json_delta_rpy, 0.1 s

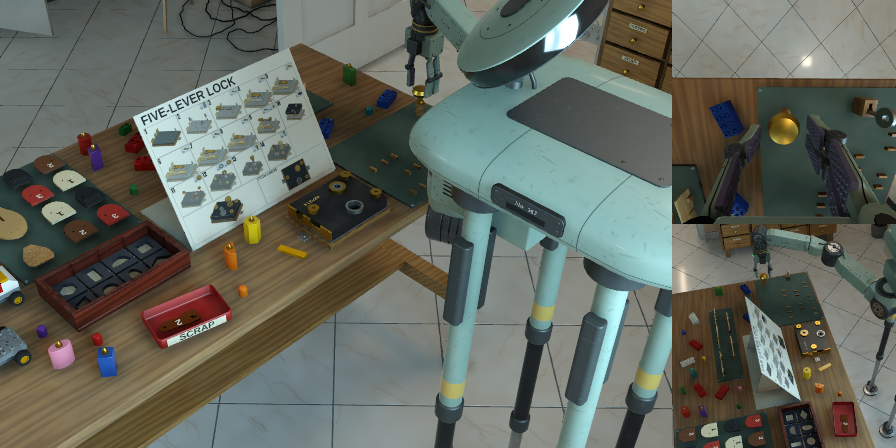R 718 -461 893, 0 0 -100, -100 -1 0, 56. Base. Camera -488 1015 1960, 56 -54 -63, -70 -71 0

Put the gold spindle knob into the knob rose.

{"arm": {"position": {"x": 0.0, "y": 0.3, "z": -3.7}}}
